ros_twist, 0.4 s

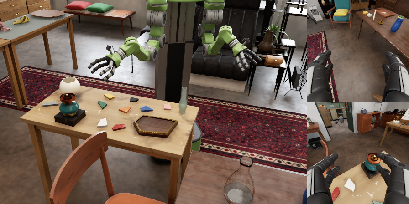R 567 -613 1071, 44 -80 -41, -88 -48 0, 95, tips 19 -56 146, 18 56 147, -18 56 146, -18 -56 147. L 551 292 1052, 68 46 -58, 56 -83 -1, 126, tips 18 74 147, 18 -74 147, -18 -74 147, -18 74 147. Base. Camera 1970 -613 1713, -84 18 -51, 20 98 2

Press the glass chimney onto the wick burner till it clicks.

right_twist: {linear: {x: 0.020, y: 0.235, z: 0.008}, angular: {x: -0.13, y: -0.07, z: 0.29}}
right_gripper: {position: 0.095}
right_thumb: {thumb_x: 0.000, thumb_y: 0.000, thumb_z: 0.000}
right_index: {index_x: 0.000, index_y: 0.000, index_z: 0.000}
right_middle: {middle_x: 0.000, middle_y: 0.000, middle_z: 0.000}
right_ring: {ring_x: 0.000, ring_y: 0.000, ring_z: 0.000}
left_twist: {linear: {x: 0.000, y: 0.000, z: 0.000}, angular: {x: 0.00, y: 0.00, z: 0.00}}
left_gripper: {position: 0.126}
left_thumb: {thumb_x: 0.000, thumb_y: 0.000, thumb_z: 0.000}
left_index: {index_x: 0.000, index_y: 0.000, index_z: 0.000}
left_middle: {middle_x: 0.000, middle_y: 0.000, middle_z: 0.000}
left_ring: {ring_x: 0.000, ring_y: 0.000, ring_z: 0.000}
cmd_vel: {linear: {x: 0.000, y: 0.000}, angular: {z: 0.000}}
